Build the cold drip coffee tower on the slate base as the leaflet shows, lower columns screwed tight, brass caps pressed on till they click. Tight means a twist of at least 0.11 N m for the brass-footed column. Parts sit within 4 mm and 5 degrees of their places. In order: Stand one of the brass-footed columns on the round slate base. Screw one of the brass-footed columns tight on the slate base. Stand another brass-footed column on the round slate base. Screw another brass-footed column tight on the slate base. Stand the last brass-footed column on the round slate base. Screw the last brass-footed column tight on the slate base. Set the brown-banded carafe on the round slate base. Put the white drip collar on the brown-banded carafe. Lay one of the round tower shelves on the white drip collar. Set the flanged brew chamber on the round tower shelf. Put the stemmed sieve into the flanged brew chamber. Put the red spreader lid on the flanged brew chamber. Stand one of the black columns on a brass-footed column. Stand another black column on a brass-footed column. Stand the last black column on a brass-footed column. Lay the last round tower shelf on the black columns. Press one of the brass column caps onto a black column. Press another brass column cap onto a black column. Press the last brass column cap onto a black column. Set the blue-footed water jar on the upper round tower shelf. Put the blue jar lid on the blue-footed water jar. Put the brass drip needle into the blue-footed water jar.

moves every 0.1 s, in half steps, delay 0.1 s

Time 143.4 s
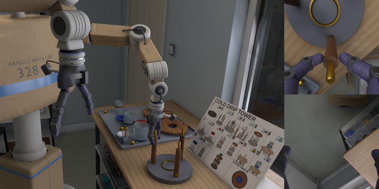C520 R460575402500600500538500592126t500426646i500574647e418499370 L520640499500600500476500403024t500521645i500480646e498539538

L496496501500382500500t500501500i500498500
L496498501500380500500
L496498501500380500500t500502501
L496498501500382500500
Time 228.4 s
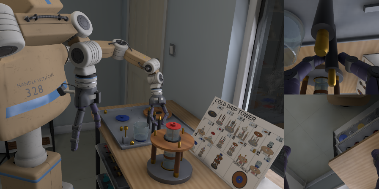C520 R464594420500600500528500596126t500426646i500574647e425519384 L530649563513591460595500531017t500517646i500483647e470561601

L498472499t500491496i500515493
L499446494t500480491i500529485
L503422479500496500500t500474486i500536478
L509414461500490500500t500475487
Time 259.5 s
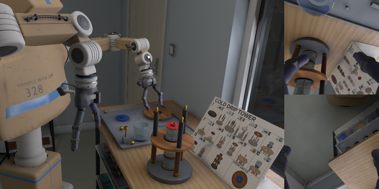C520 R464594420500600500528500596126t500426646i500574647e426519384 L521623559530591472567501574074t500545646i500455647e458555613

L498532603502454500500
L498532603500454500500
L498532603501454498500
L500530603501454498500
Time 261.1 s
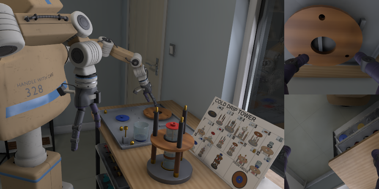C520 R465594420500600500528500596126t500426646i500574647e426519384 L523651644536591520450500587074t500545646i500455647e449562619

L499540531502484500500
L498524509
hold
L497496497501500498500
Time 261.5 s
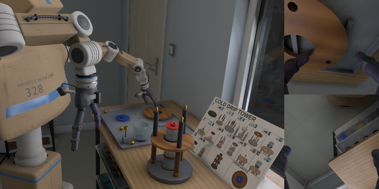C520 R465594420500600500528500596126t500426646i500574647e425519384 L523659653533591525439500579074t500545646i500455647e456567614

hold
hold
hold
hold
hold
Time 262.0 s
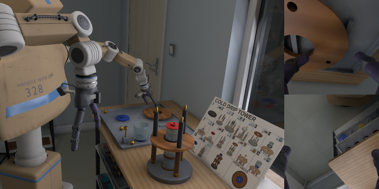C520 R465594420500600500528500596126t500426646i500574647e425519384 L523659653534591526439500579074t500545646i500455647e455567614

hold
L497494497
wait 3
L498512499
L496528499t500494500i500506500
L495534497t500488500i500512500
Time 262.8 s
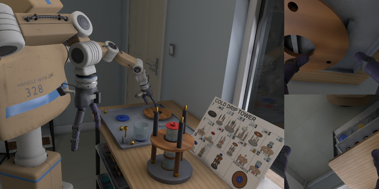C520 R464594420500600500528500596126t500426646i500574647e425519384 L523660653534591526439500579074t500545646i500455647e456568614

L497528497t500488500i500512500
L497516497t500497500i500504500
Lt500489498i500517497
Lt500478494i500533490
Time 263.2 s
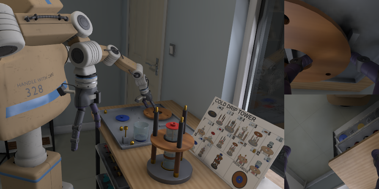C520 R464594420500600500528500596126t500426646i500574647e425519384 L523667653534591526439500579057t500537646i500463647e458572612

Lt500471491i500542484
L498492499i500540485
L497470495t500470491i500542484
L499444488500502500500
L500424465500504500500
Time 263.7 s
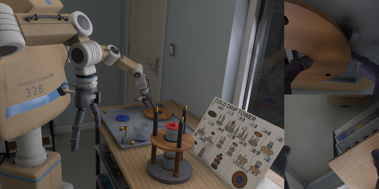C520 R465594420500600500528500596126t500426646i500574647e425519384 L523665652533591526439500579053t500535645i500465646e457571612

L502416440500508500500
L504422419500510500500
L505434408498512500500
L507440400498514500500
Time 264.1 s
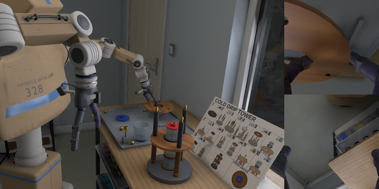C520 R464594420500600500528500596126t500426646i500574647e425519384 L524650642535590525442499582053t500534645i500465646e450562618

L509442399498514500500
L509440399500514500500
Re503500505 L509440397498514500500e523480486
L508442402498514500500
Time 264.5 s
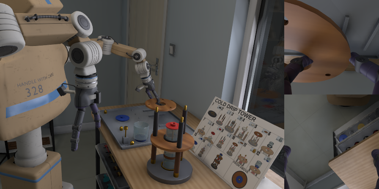C520 R465594420500600500528500596126t500426646i500574647e426519384 L526639622537590522451499587053t500534645i500465646e450559619

L507440400498514500500
L507440398500512500500
L509440397500512500500
L509442399498514500500e545470463
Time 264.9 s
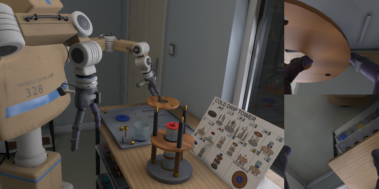C520 R464594420500600500528500596126t500426646i500574647e425519384 L528628602539590518459500591053t500534645i500465646e455555615

L507440398498514500500e545456456
L507440398498514500500e545440448
L505440398500514502500e542434443
L507440400500514500500e537430438
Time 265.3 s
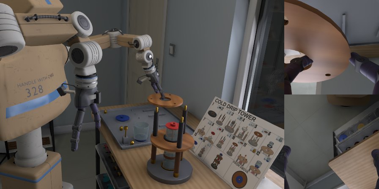C520 R464594420500600500528500596126t500426646i500574647e425519384 L530617582540590514468500595053t500534645i500465646e464547607

L506442402498512500500e530428433
L506442402498512500500e526432428
L506442402498514500500e521436423
L507448400498514500500e521448421
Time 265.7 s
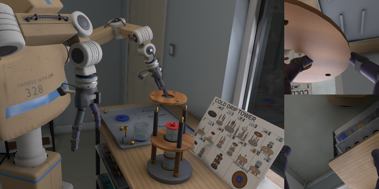C520 R464594420500600500528500596126t500426646i500574647e425519384 L532605561541591510477500597053t500534645i500465646e470532594

L508452395500514500500e520458417
L508462393500514500500e515462414
L507466391498516500500e512468411
L507472391498516499500
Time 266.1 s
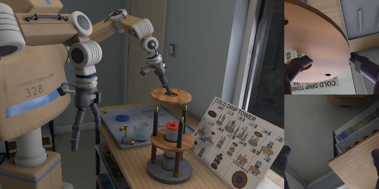C520 R465594420500600500528500596126t500426646i500574647e426519384 L535596538542591506488499599053t500534645i500465646e474520573

L507476389498516499500
L506486396498514499500
L505494408500512500500
L504512437500510498500
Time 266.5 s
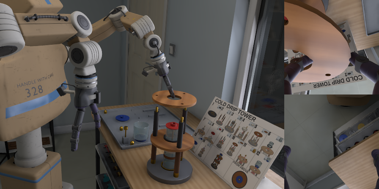C520 R464594420500600500528500596126t500426646i500574647e425519384 L537592518542591501497500600053t500534645i500465646e476519560

L500526467
L498522490
hold
hold
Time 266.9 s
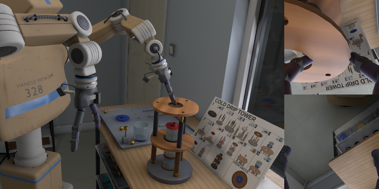C520 R464594420500600500528500596126t500426646i500574647e425519384 L538596509542591500501499600053t500534645i500465646e477522552

hold
hold
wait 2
L497498503
hold
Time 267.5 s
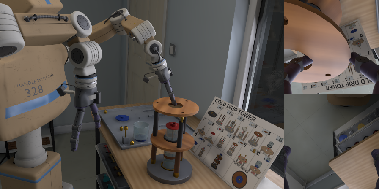C520 R464594420500600500528500596126t500426646i500574647e425519384 L538596509543590500502500600053t500534645i500465646e478522553

L497498503
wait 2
L496498501498500500500
L497502503
L497506503
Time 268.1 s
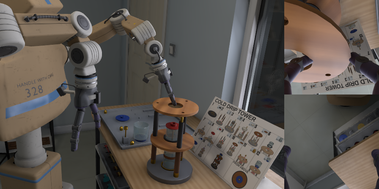C520 R464594420500600500528500596126t500426646i500574647e425519384 L538597509542591499502500600053t500534645i500465646e478522554

L497508503
L497508503
L498508500
L498506500
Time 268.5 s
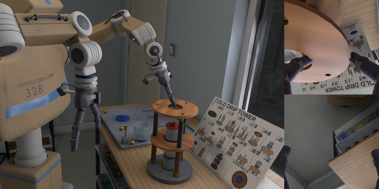C520 R464594420500600500528500596126t500426646i500574647e425519384 L538599510542591499501500600053t500534645i500465646e478524554

L496506501
L496506501
L496508501
L498508500
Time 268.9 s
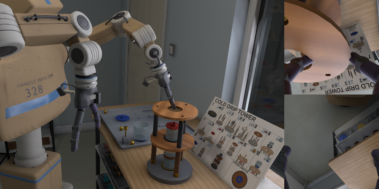C520 R464594420500600500528500596126t500426646i500574647e425519384 L538601510542591499502500600053t500534645i500465646e479524554

L498508500
L496506501498502499500e501500496
L496506501e501502498
L496504501
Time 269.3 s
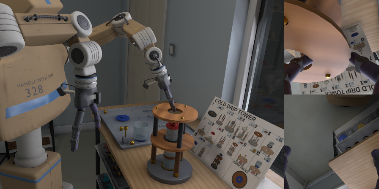C520 R464594420500600500528500596126t500426646i500574647e425519384 L538604510543590499502501600053t500534645i500465646e479525554

L496504501
hold
hold
Lt500482496i500527493
L498496500t500497500i500505500
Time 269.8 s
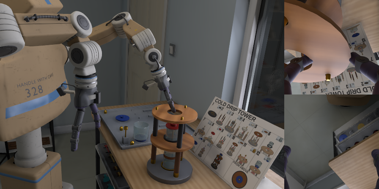C520 R464594420500600500528500596126t500426646i500574647e425519384 L538605510543590498502501600054t500535646i500464647e479526555

Lt500502500i500498500
Lt500504500i500497500
Lt500506500i500494500
Lt500506500i500494500
Lt500504500i500497500
L496496501
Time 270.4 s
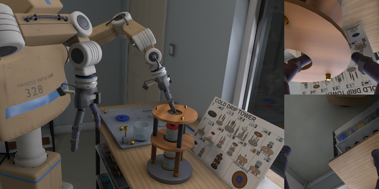C520 R464594420500600500528500596126t500426646i500574647e425519384 L538604510543590498502501600068t500542646i500458647e479526555

R496488501e502492501 L496488501e508508498
R496474501e503476503 L496474501e515508503
R498456500e503462503 L499458502e517500502
R498446500e501454506 L497446503e514490499
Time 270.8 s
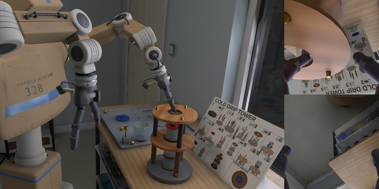C520 R464592420500600500528500596126t500426646i500574647e425517384 L538602510543590498502501600069t500543646i500458647e480526556

R496444501e501454506 L496444501e509486496
R496452501e501458504 L496452501e509484494
R496456501e503458503 L498454500e508482492
R498458500e505460503 L498458500e506480492
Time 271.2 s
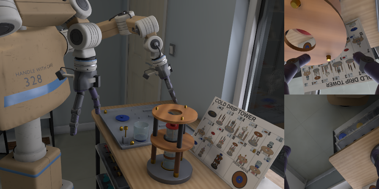C520 R464580420500600500528500596126t500426646i500574647e425505384 L538591510543590498502501600069t500543646i500458647e483522557

R496458501e505460503 L496458501e506480492
R496460501e505460503 L496458501e506476492
R496470501e506466501 L496470501e504474493
L496484501500500500500e503482493
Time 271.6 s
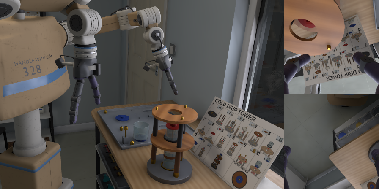C520 R464573420500600500528500596126t500426646i500574647e425498384 L538583510543590498502501600069t500543646i500458647e484518557

L496496501e502498491
hold
hold
R496494501
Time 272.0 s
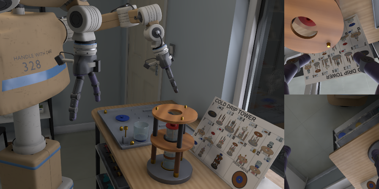C520 R464572420500600500528500596126t500426646i500574647e425496384 L538582510542591498502501600069t500543646i500458647e484516557

L493500504500498500500t500503500i500497500
L485514522500490500500e500498508
L475532543500482500500t500492500i500507500e498494525
L466548564500476500500t500488500i500512500e495490538
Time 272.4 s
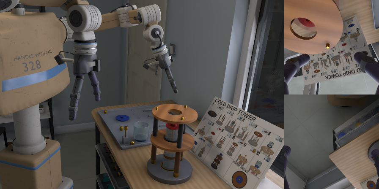C520 R464571420500600500528500596126t500426646i500574647e425496384 L537583511542591499500501600072t500545646i500456647e484516558

L459560578500470500500t500488500i500512500e495494538
L457564580500468500500t500488500i500512500e494496534
L457566580500468502500t500497500i500505499e496500526
L457568580500468502500t500488497i500519495e499514529
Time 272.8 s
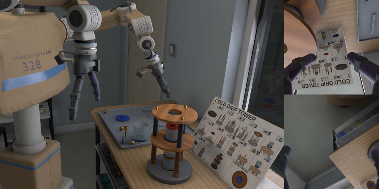C520 R464571420500600500528500596126t500426646i500574647e425496384 L530595526542590508480501598046t500531646i500468647e482514567

L457568580500468502500t500497500i500505499
L457570578500470502500t500487497i500517495
L459570578500470500500t500501501i500498502
L457572578502468500500t500503501i500495502
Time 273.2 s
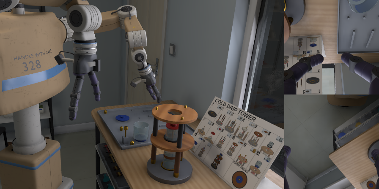C520 R464571420500600500528500596126t500426646i500574647e425496384 L521610542539591517459501591025t500522645i500481644e482519574

L458570576502468500500t500506502
L458570576500470500500
L459570578500470500500
L459570578500470500500
